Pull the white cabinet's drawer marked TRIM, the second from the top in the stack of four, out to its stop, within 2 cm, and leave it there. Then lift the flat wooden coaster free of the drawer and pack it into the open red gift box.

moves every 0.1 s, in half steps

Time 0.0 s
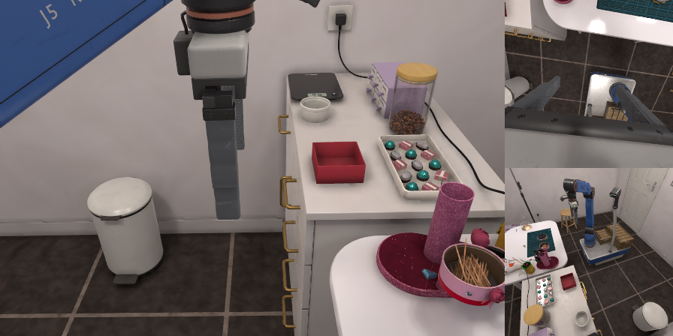C534 R490572351500600500500500400128

R497496499
R499504507499498498500
R499516518496494495494
R497534536493490492500
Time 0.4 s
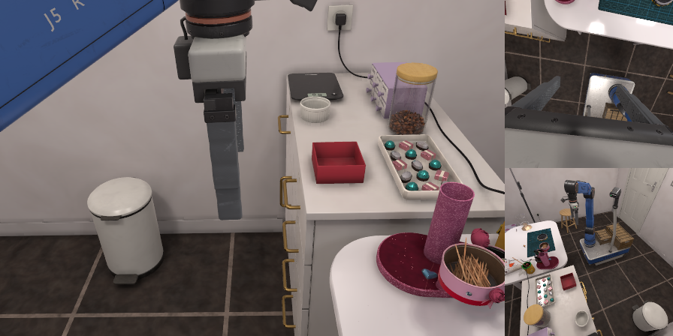C534 R490574354502600498503498400122

R497550551489486489490
R497564562487480488500
R498572570485478484495
R498576574485478484500
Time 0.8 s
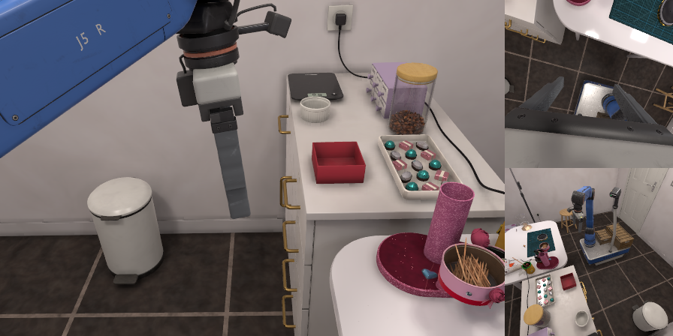C534 R490586365511599490514489402113

R497574577484478483496
R498576576483476485500
R498574576485476484495
R500576575485476484500
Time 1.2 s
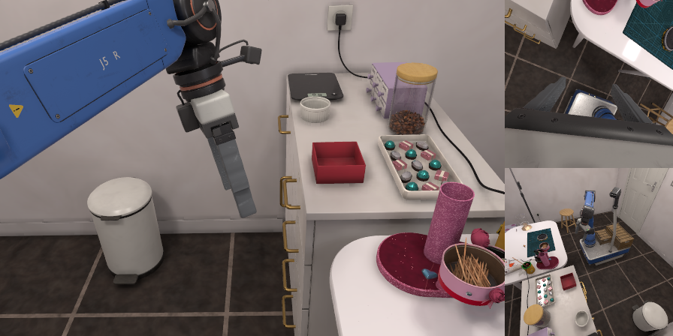C534 R489605383526595481529473408104

R498574576484476483495
R498574576484478483500
R498574576485478484495
R498574576485476484500
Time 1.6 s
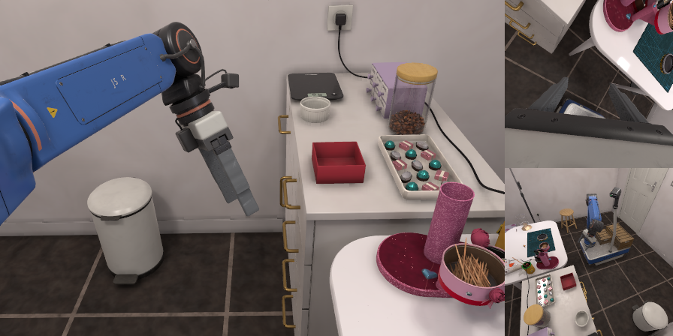C534 R489621399541588475540459418094

R498574576485476484496
R499572578485476484500
R499572578485476484495
R497574579484476483500
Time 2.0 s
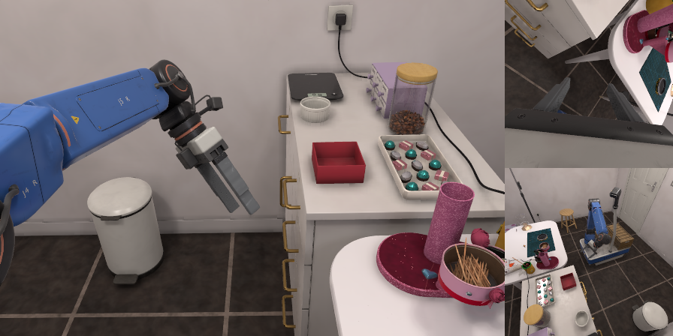C534 R489637415555580474547445431085

R498572576484478483496
R499572578485476484500
R499572578485476484495
R497572579485476484500
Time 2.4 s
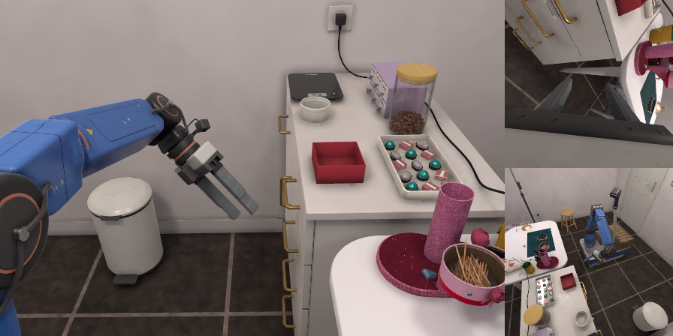C534 R489653432567570475550432447076

R498572581484476483495
R498570581484476483500
R498572581485476484496
R497572579485476484500
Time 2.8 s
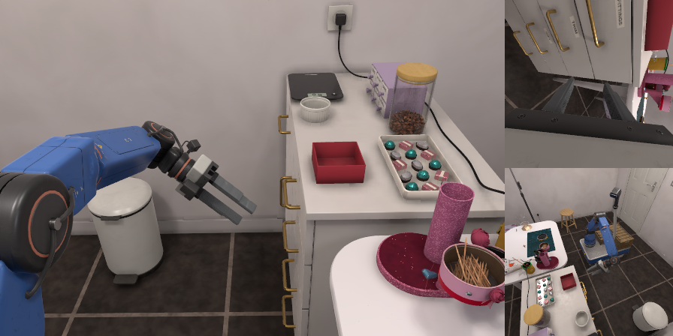C534 R488669449578559480550421464067

R502572579484476483495
R504576578484476483500
R507578575485476484500
R513580570485476484500
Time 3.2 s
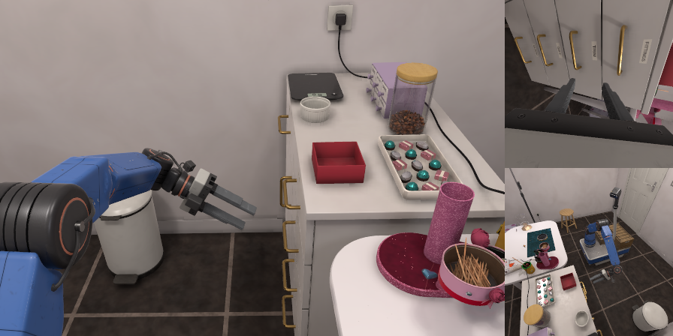C534 R489685465587547487545413481062

R522580565484476483500
R528578553487476484500
R531570539488478486497
R531552524491484489497
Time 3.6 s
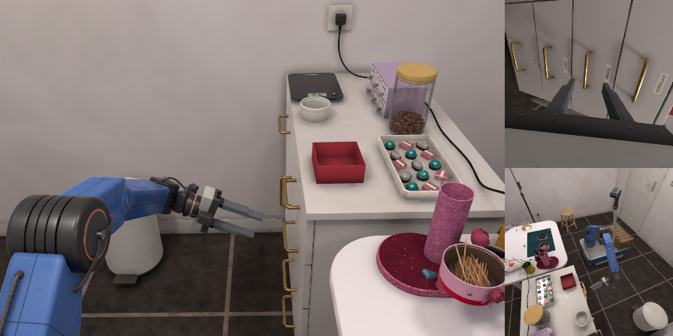C534 R495702475593537497537407497062

R526534511493488492497
R517516504
R506504500
hold
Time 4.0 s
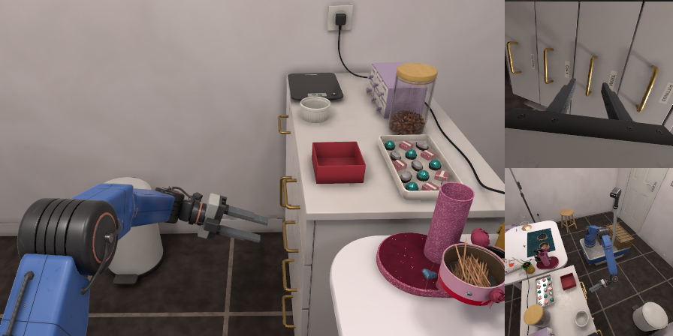C534 R498706477594534500534406500059

hold
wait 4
R497492499
R497490497
hold
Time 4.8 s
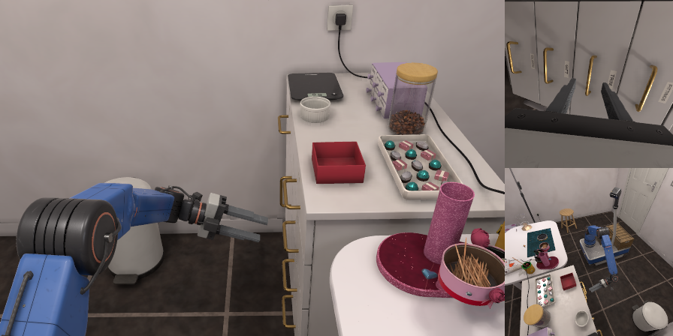C534 R498705476594535500535406500059

R499494498
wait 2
R513500499500500500493
R527506498500500500478
R546514496
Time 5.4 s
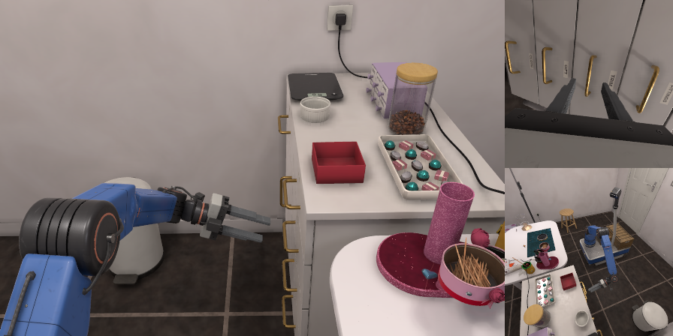C534 R501706476594535500535406500059

R557518496501498497473
R565520495
R559518496
R549512498
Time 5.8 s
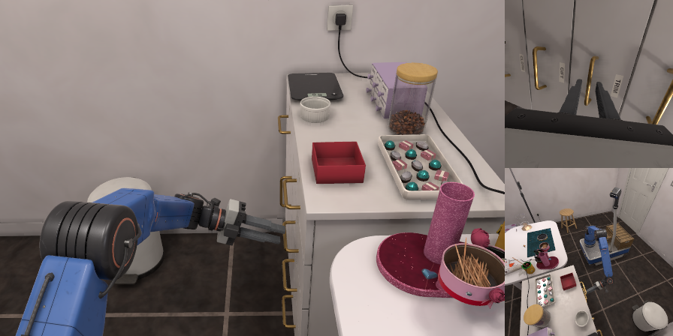C534 R513711476594534500534406500032

R534508499
R519502499
R507498497
R501496497
